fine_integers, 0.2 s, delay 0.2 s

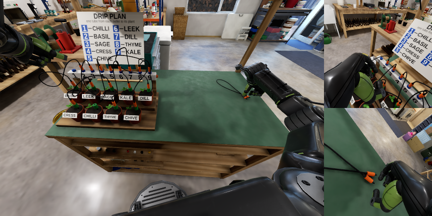R 487 -651 34, -5 0 -100, 11 -99 0, 13, tips 18 27 106, 18 67 108, 7 43 74, -10 40 66, -21 40 60. L 563 254 325, 57 -41 -72, -58 -82 1, 11, tips 17 -29 106, 18 -66 108, 6 -44 74, -10 -40 66, -21 -40 59. Base. Camera 99 -18 493, 65 -14 -74, -21 -98 0
48742,-65139,3363,-31354,-1659,819,1312,1758,2729,10643,1761,6737,10797,651,4347,7394,-968,3981,6587,-2108,3953,5994,56327,25356,32461,25868,-8160,10491,1094,1747,-2876,10640,1780,-6561,10780,609,-4379,7381,-959,-4017,6563,-2102,-3951,5929,0,0,0

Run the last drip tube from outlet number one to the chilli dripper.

48327,-65367,2457,-31351,-1278,847,1272,1761,2713,10644,1763,6741,10793,650,4348,7403,-973,3981,6586,-2084,3962,5990,56317,25355,32466,25864,-8155,10492,1128,1786,-2820,10710,1780,-6541,10779,607,-4403,7365,-961,-4017,6569,-2080,-3953,5937,0,10,1
